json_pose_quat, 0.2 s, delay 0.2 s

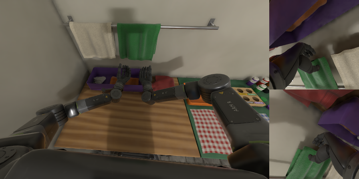R 593 -43 990, 75 -1 66, 65 24 -73, 45, tips 15 17 124, 21 77 125, 4 77 125, -13 77 122, -28 79 109. L 587 139 997, 75 1 67, -65 24 72, 45, tips 15 -17 125, 21 -77 125, 4 -77 125, -12 -78 122, -28 -79 109. Base. Head 5 52. Camera 75 7 1418, 60 5 -80, 9 -100 0
{"right": {"position": [0.593, -0.043, 0.990], "rotation": [0.716, -0.249, 0.327, -0.564], "gripper": 0.045, "thumb": [0.015, 0.017, 0.124], "index": [0.021, 0.077, 0.125], "middle": [0.004, 0.077, 0.125], "ring": [-0.013, 0.077, 0.122], "little": [-0.028, 0.079, 0.109]}, "left": {"position": [0.587, 0.139, 0.997], "rotation": [0.719, 0.248, 0.324, 0.562], "gripper": 0.045, "thumb": [0.015, -0.017, 0.125], "index": [0.021, -0.077, 0.125], "middle": [0.004, -0.077, 0.125], "ring": [-0.012, -0.078, 0.122], "little": [-0.028, -0.079, 0.109]}, "base": [0.000, 0.000, 0.000], "head": [0.087, 0.906]}

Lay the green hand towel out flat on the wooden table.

{"right": {"position": [0.598, -0.043, 0.998], "rotation": [0.713, -0.256, 0.258, -0.600]}, "left": {"position": [0.592, 0.139, 1.006], "rotation": [0.714, 0.257, 0.258, 0.598]}}
